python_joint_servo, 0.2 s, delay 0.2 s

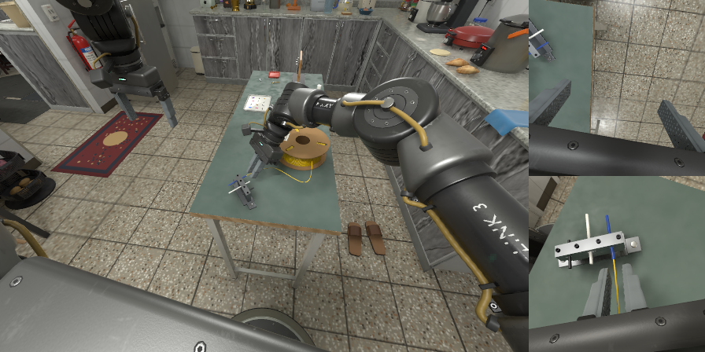R joints 100 -20 -129 47 -32 59 -128, 535 167 53, -35 38 -86, 73 68 0, 16. L joints -28 144 25 104 -61 40 140, 482 411 246, 0 0 -100, 0 100 0, 110. Torso joints 681. Camera 126 20 525, 64 17 -75, 25 -97 0
right.servo_j([1.743, -0.350, -2.259, 0.821, -0.561, 1.037, -2.227])
right.gripper.move(0.016)
left.servo_j([-0.485, 2.507, 0.436, 1.820, -1.067, 0.696, 2.449])
left.gripper.move(0.110)
torso.move(0.681)

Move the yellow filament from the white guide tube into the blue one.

right.servo_j([1.758, -0.346, -2.255, 0.825, -0.562, 1.047, -2.224])
